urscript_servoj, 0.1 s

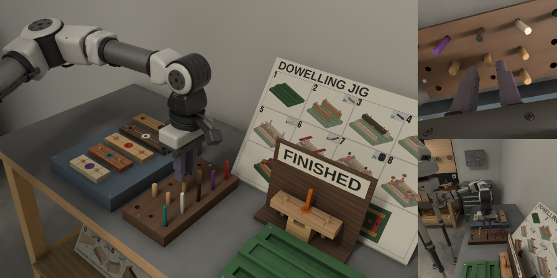R joints -17 103 84 109 75 92 4, 600 -290 54, -1 1 -100, -99 11 1, 23. Torso joints 580. Base. Camera 44 -669 571, 73 43 -54, 53 -84 5
servoj([-0.2985, 1.8002, 1.4589, 1.9011, 1.3120, 1.6053, 0.0623])
rq_move(202)
set_torso([0.580])
set_base([0.000, 0.000, 0.0000])

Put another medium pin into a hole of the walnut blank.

servoj([-0.3000, 1.7959, 1.4634, 1.9053, 1.3178, 1.6001, 0.0618])
set_base([0.000, 0.000, 0.0002])
